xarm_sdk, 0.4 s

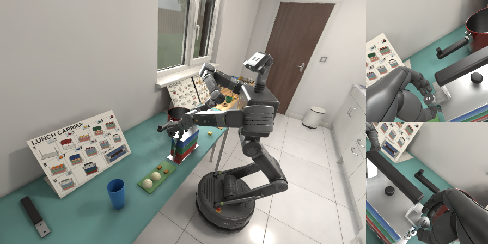R 371 62 192, 7 16 -98, 98 -17 4, 30, tips 15 24 124, 24 69 125, 6 69 125, -10 41 61, -22 40 55. L 468 257 190, -4 -17 -99, -91 41 -3, 28, tips 15 -25 124, 23 -68 125, 6 -68 124, -10 -43 56, -22 -42 51. Base. Camera 363 1037 764, 8 -85 -51, -99 -14 9
right.set_servo_cartesian([371.1, 62.2, 192.4, 177.6, -10.0, 80.4])
right.set_gripper_position(263)
right.move_thumb(15.4, 24.2, 124.5)
right.move_index(23.8, 68.9, 125.3)
right.move_middle(6.0, 69.0, 125.3)
right.move_ring(-9.7, 41.4, 60.7)
right.move_little(-21.9, 40.0, 54.8)
left.set_servo_cartesian([467.7, 257.4, 190.1, -178.0, -9.7, -114.7])
left.set_gripper_position(248)
left.move_thumb(15.3, -25.0, 124.0)
left.move_index(22.8, -67.9, 125.1)
left.move_middle(6.2, -68.0, 124.2)
left.move_ring(-10.4, -42.6, 56.0)
left.move_little(-21.8, -41.8, 50.7)
base.move(0.0, 0.0, 0.0)

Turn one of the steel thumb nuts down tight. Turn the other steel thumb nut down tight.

right.set_servo_cartesian([370.9, 62.5, 192.4, 177.7, -9.7, 90.1])
right.set_gripper_position(264)
right.move_thumb(15.6, 23.6, 124.5)
right.move_index(23.8, 69.1, 125.2)
right.move_middle(6.6, 69.0, 125.2)
right.move_ring(-9.6, 39.3, 64.4)
right.move_little(-20.9, 38.7, 59.3)
left.set_servo_cartesian([467.5, 258.5, 189.6, -178.0, -9.9, -104.9])
left.set_gripper_position(259)
left.move_thumb(15.4, -25.2, 124.1)
left.move_index(23.7, -68.8, 125.0)
left.move_middle(6.2, -69.1, 125.0)
left.move_ring(-10.4, -40.9, 61.7)
left.move_little(-20.8, -38.8, 58.2)
base.move(0.0, 0.1, 0.0)
